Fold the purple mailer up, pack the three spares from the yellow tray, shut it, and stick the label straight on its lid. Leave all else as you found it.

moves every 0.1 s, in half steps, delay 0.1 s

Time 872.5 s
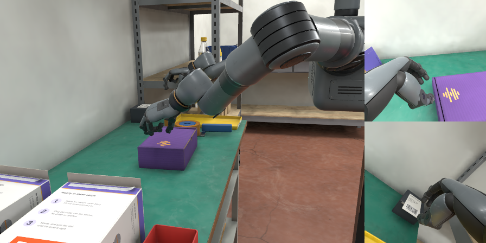C516 R482571650459591510413458524028t517525623i526569624m506569625r487540566e608516622 L479577495496586551600505500035t517479623i526427625m506427625r487460566e540507392

hold
hold
hold
hold
R502500497
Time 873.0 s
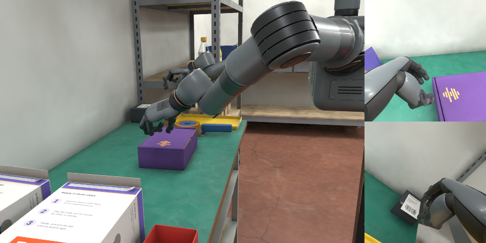C516 R482571650459590511413457524028t517525623i526569624m506569625r487540566e608517622 L479577495496586551600505500035t517479623i526427625m506427625r487460566e540507392

hold
R501500498
hold
hold
R492522494503498509500
R486546493506498521500
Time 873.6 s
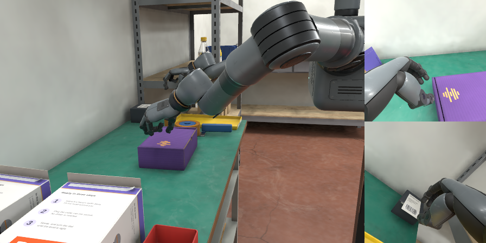C516 R482571650459590511413457524028t517525623i526569624m506569625r487540566e608517622 L479577495496586551600505500035t517479623i526427625m506427625r487460566e540507392

R488564497507500526500
R488564504507502529500e500668435
R487566508508502532500
R477564513509502533500
R464562514509502530500
